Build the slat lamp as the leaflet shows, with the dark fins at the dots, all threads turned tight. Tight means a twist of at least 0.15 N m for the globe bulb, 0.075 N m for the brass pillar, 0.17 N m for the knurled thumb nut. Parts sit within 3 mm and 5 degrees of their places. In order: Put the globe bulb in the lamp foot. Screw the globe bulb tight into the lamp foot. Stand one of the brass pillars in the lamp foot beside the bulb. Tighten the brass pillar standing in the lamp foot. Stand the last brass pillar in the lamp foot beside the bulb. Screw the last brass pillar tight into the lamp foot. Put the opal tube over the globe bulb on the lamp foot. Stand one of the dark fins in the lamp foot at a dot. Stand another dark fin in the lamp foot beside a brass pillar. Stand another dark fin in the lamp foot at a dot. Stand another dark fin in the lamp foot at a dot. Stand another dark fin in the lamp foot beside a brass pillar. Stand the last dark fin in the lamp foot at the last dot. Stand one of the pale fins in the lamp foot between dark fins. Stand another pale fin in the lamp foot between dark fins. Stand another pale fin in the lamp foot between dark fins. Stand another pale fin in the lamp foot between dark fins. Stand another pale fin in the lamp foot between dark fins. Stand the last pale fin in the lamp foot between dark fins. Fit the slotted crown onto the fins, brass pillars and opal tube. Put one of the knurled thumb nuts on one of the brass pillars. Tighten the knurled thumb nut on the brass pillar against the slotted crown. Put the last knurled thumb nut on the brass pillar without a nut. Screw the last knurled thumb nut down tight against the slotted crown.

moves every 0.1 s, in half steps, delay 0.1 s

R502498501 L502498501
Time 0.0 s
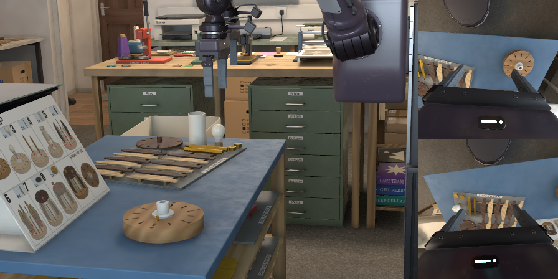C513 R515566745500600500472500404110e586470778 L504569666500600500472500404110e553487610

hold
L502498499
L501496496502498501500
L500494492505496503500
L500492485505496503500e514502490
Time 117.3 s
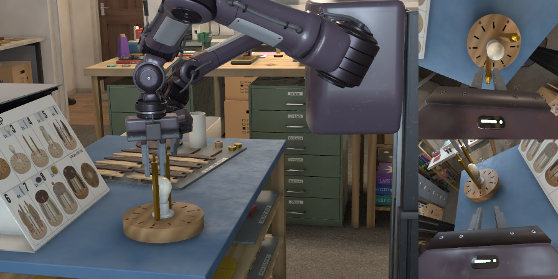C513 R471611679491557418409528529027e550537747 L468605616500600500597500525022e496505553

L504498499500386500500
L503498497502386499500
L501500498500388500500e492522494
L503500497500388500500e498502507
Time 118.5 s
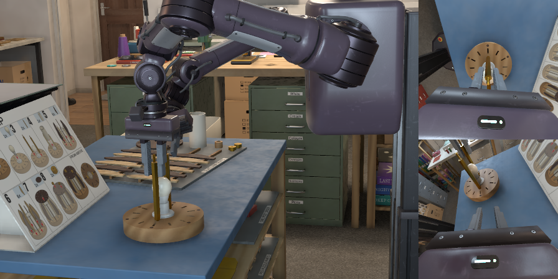C513 R471611679491557418409528529027e550537747 L468605616500600500404500527022e494511550

L503498497500388500500e499502502
L503500497500388500500e498504501
L501500498500386500500e499500504
L501498498502394499487
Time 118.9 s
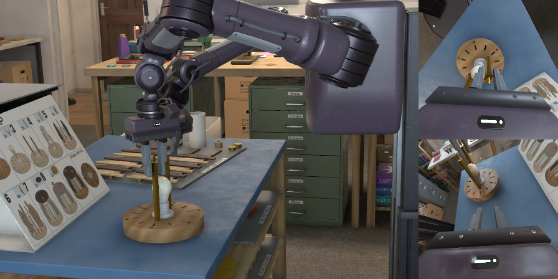C513 R471611679491557418409528529027e550537747 L469605616500600500417500444022e494511550

L502498499500436500500e496508501
L503500497500478500500
hold
hold
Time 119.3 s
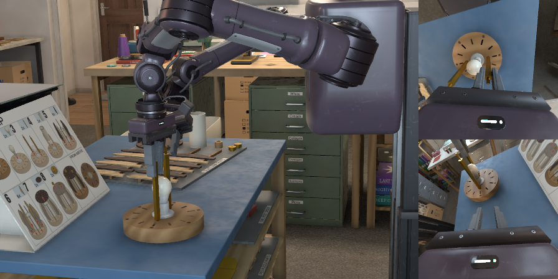C513 R471611679491557418409528529027e550537747 L468605616500600500446500416013e493512550

hold
hold
L501498498500500500495
L501498498500500500504
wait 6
L501500498500548500500
L501500498500596500500e506478513
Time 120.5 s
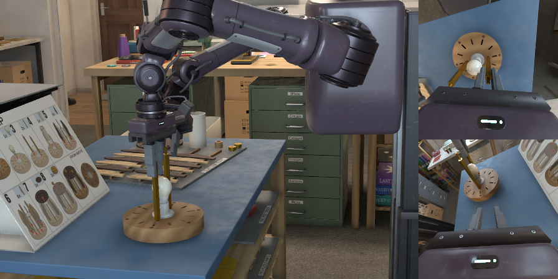C513 R471611679491557418409528529027e550537747 L468605616500600500442500419013e493512550

L501500498500612500500
L501500498500614500500
L501500498500614500500e508474514
L501500498500614500500
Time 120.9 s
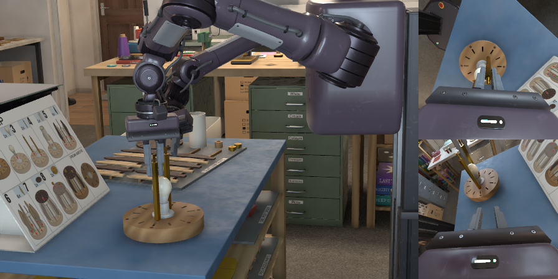C513 R472611679491557418409528529027e550537747 L468605616500600500400500491013e495507551

L501500498501614502500
L501500498501614502500e509474518
L501500498500612500500
L503500497500612500500
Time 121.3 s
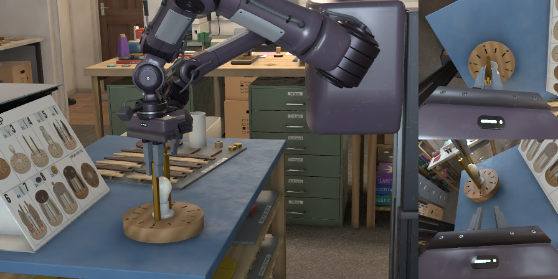C513 R471611679491557418409528529027e550537747 L468605616500600500429500571013e497501554

L503500497501614502500e503492512
L503500497501614502500e498504501
L501500498500612500500
L501500498500614500500e497504505
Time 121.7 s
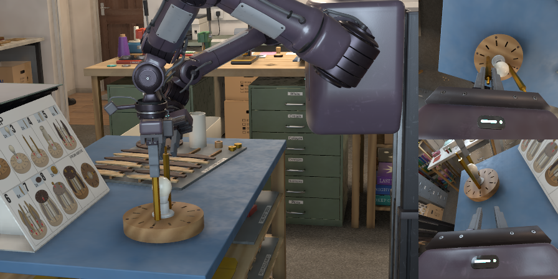C513 R471611679491557418409528529027e550537747 L468605616500600500508500600013e499498556

L503500497501614502500e493512498
L501500498500612500500e496504501
L501500498500612500500e497504503
L503500497500614500500e499502502
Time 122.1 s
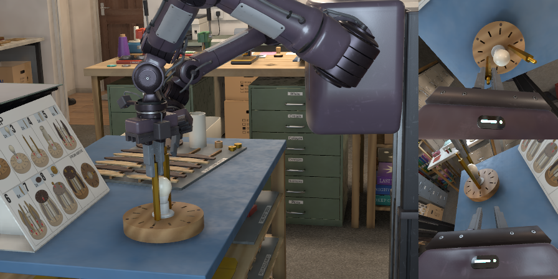C513 R471611679491557418409528529027e550537747 L468605616500600500582500558013e498498556

L501500498500614500500e499502504
L501500498500614500500e497504505
L501500498500614500500e499500504
L501500498500612500500e497504503
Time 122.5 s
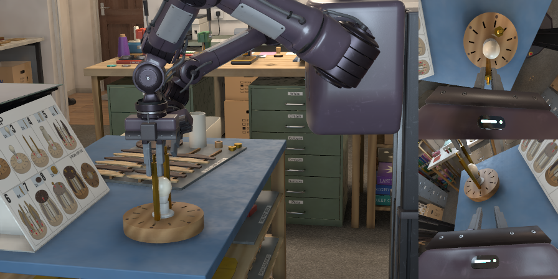C513 R472611679491557418409528529027e550537747 L468605616500600500597500474013e499498556

L501500498500612500500
L501500498500606500510
L501500498500566500509
L501500498500522500500
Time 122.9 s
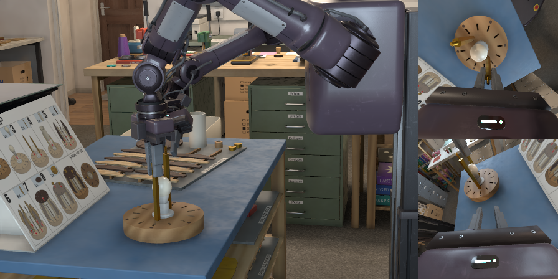C513 R472611679491557418409528529027e550537747 L468605616500600500549500413013e500496557

hold
hold
hold
hold
hold
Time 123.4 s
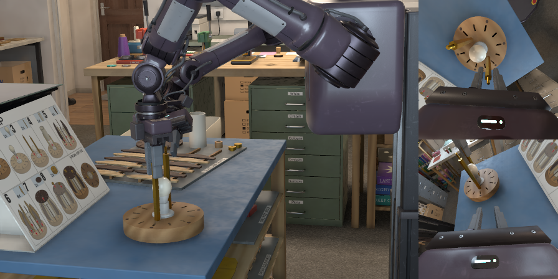C513 R471611679491557418409528529027e550537747 L468605616500600500546500411022e500496558

L503498497500452500500
L503498497500402500500
L501500498500388500500
L501500498502388499500
